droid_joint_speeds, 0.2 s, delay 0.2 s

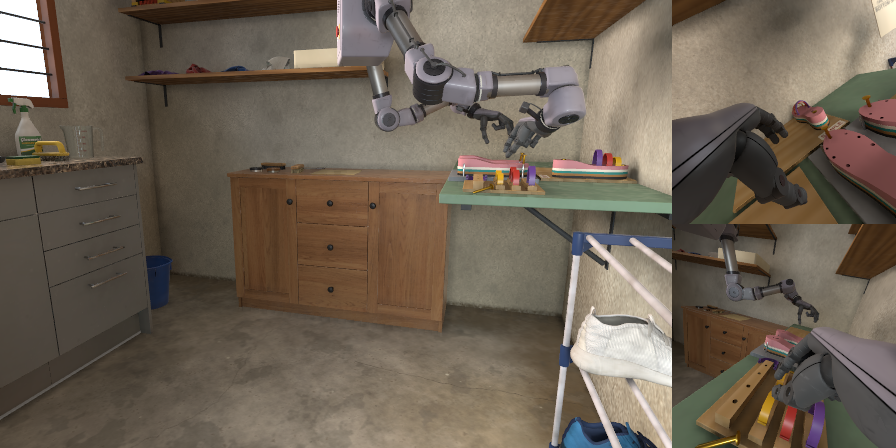R joints 12 40 78 103 -104 -65, 377 -347 978, -34 46 -82, 28 88 38, 1, tips 15 35 125, 21 58 126, 5 43 74, -11 40 66, -27 38 60. L joints 8 2 106 39 -66 -30, 551 160 1007, 25 -32 -92, -78 49 -38, 74, tips 15 -2 125, 25 -91 126, 5 -91 125, -11 -40 66, -27 -38 59. Torso joints 588. Base. Camera -171 -1591 1049, 4 98 -22, 100 -5 0

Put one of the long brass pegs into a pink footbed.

[0.21, -0.24, -0.69, -0.49, -0.21, -0.69, 0.99, 0.000, 0.000, 0.000, 0.000, 0.000, 0.000, 0.000, 0.000, 0.000, 0.000, 0.000, 0.000, 0.000, 0.000, 0.000, 0.00, -0.02, -0.01, -0.01, 0.00, -0.01, 0.23, 0.000, 0.000, 0.000, 0.000, 0.000, 0.000, 0.000, 0.000, 0.000, 0.000, 0.000, 0.000, 0.000, 0.000, 0.000, 0.001, 0.000, 0.000, 0.00]
